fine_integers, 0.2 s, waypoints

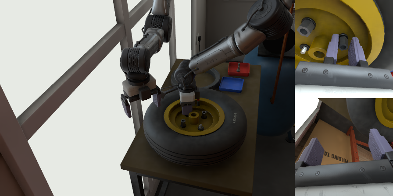R 523 -220 265, 0 0 -100, -70 71 0, 94. L 321 -120 113, 0 0 -100, -95 -30 1, 24. Camera 1198 94 837, -74 -32 -59, -33 94 -10
52275,-22027,26477,-11975,29039,0,9378,32144,-12037,11313,25322,-18497,-27,2367

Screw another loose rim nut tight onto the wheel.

52245,-21991,26465,-11993,29051,-2,9378,32087,-11910,11270,29451,-11006,-10,2367
